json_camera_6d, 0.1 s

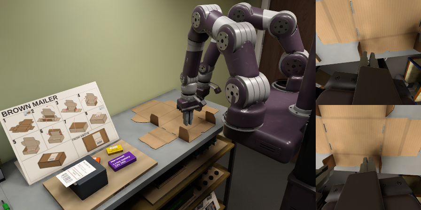R 212 16 1255, -8 89 45, 56 -33 76, 4. L 141 80 1144, 3 89 46, 91 -21 36, 10. Base. Camera 682, -3 -89 -46
{"right": {"position": [0.212, 0.016, 1.255], "rotation": [-0.823, -0.313, 0.473, 0.562, -0.331, 0.758], "gripper": 0.004}, "left": {"position": [0.141, 0.080, 1.144], "rotation": [-0.422, -0.403, 0.812, 0.906, -0.214, 0.365], "gripper": 0.010}, "base": [0.000, 0.000, 0.000]}

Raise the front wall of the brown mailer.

{"right": {"position": [0.175, 0.005, 1.280], "rotation": [-0.928, -0.319, 0.193, 0.300, -0.330, 0.895], "gripper": 0.026}, "left": {"position": [0.135, 0.081, 1.137], "rotation": [-0.112, -0.441, 0.890, 0.993, -0.075, 0.088], "gripper": 0.026}, "base": [0.000, 0.000, 0.000]}
